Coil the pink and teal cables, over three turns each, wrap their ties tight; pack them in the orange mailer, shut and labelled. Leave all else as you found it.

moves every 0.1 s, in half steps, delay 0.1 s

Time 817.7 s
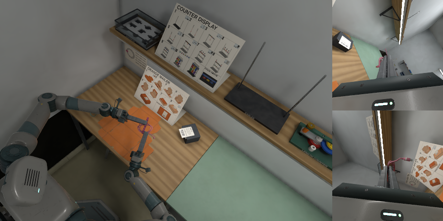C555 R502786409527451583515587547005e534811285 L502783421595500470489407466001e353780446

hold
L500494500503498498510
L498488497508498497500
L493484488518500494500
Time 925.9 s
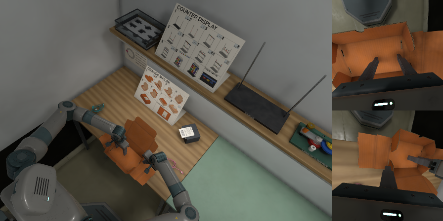C555 R501854387468590529433457561000e555781292 L460868413500600500426500567070e380786437

R492506359518500519500e524508329
R503514364520500522500e512506321 L499516498
R518528374520500525500e500504325
R537560398515500519500e491510365 L499518498
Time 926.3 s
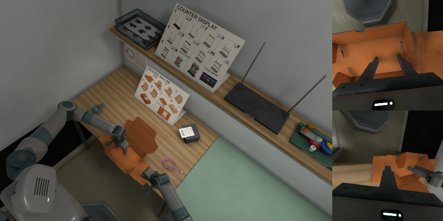C555 R500855363458582539439443555000e559783264 L460868413500600500426500567070e380785437

R545592427
R528614468
R502616499 L497518500
R474582525
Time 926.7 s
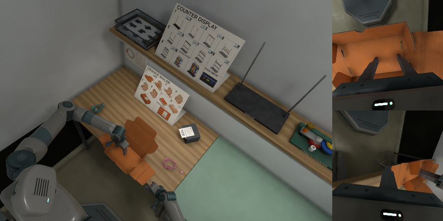C555 R506871351453577543443436552000e557786245 L460868413500600500426500567070e380786437

R463536534
R471482528
R484450512e510478510
R492432506e514466502
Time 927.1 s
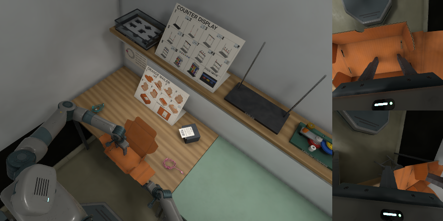C555 R502876356453577543443437552000e555793251 L460868413500600500426500567070e380786437

R489426509
R483428514
R476430521
R468440530
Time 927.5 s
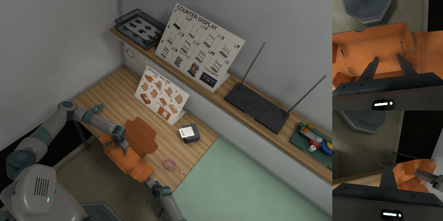C555 R500864357453578543443437552000e557787251 L460868413500600500426500567070e380785437

R458452538
R450466544
R446476547
R443486550
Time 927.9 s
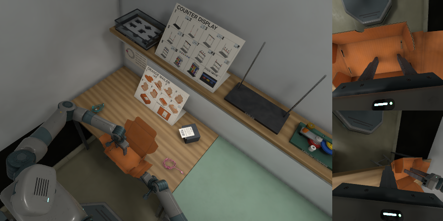C555 R493856363453578543443437552000e558786257 L460868413500600500426500567070e380785437

R441496551e488520570
R437512556e483528576
R442510553e484524568
R461508535
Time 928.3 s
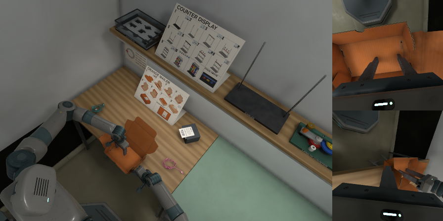C555 R484855372453577543443437552000e556789269 L460868413500600500426500567070e380785437

R484504512
R521498481
R548494455
R571496435
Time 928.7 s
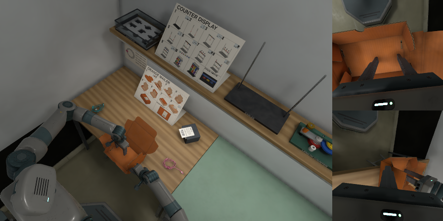C555 R482856373453577543443437552000e555791273 L460868413500600500426500567070e380786437

R574500432
R554502453
R527502476
hold
